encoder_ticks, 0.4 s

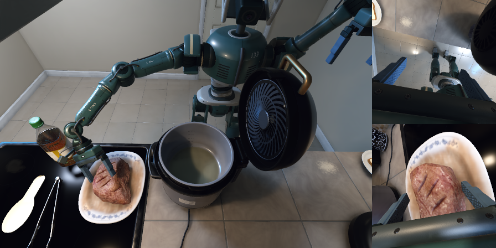R joints 84 66 -109 40 -26 62 -38, 544 -570 994, 53 43 -73, 0 -86 -50, 110. L joints 164 27 -136 73 -33 110 -150, 386 229 1436, 0 0 -100, 0 -100 0, 110. Torso joints 481. Camera 855 -252 1684, -65 3 -76, 0 100 3
2999,2803,806,2506,1747,2748,1611,110,3913,2354,504,2882,1678,3303,339,110,481

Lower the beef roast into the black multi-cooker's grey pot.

2941,2799,832,2501,1802,2718,1573,110,3913,2354,504,2882,1678,3303,339,110,481
